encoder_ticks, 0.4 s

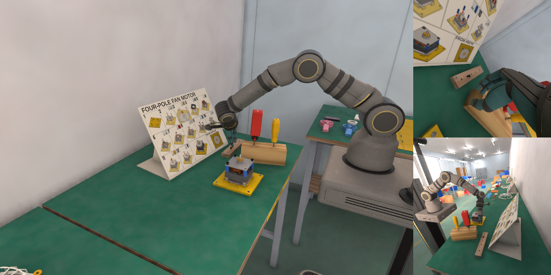R joints -12 52 -3 79 -47 64 108, 552 -43 96, -14 -15 -98, 28 -95 11, 20, tips 13 23 104, 20 55 106, 5 55 105. Torso joints 590. Base. Camera 139 938 577, 44 -80 -40, -87 -49 1
1912,2635,2012,2949,1508,2775,3279,20,13,23,104,20,55,106,5,55,105,590,0,0,2048

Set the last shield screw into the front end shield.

2009,2677,1997,2883,1580,2719,3327,20,13,23,104,20,55,106,5,55,105,590,0,0,2048
